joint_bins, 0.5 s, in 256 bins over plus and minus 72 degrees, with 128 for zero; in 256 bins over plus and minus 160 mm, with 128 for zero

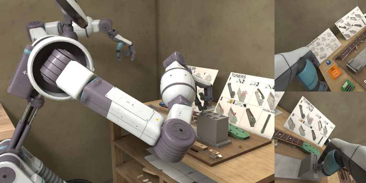R joints 78 37 -45 122 24 -109 53, 711 -168 182, 6 -17 -98, 98 -15 8, 0, tips 21 47 153, 25 69 155, 9 54 86. L joints 63 109 -26 121 93 -57 26, 561 515 353, 0 0 -100, -100 0 0, 42, tips 21 -15 153, 21 -100 155, 9 -54 93. Torso joints 422. Base. Camera -19 -1274 566, 33 92 -23, 94 -35 -4

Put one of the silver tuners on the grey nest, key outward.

128 128 128 128 127 128 129 0 128 123 129 127 133 129 128 128 128 128 128 128 128 128 128 128 90 128 128 128 128 128 128 128 128 128 128 128 128 128
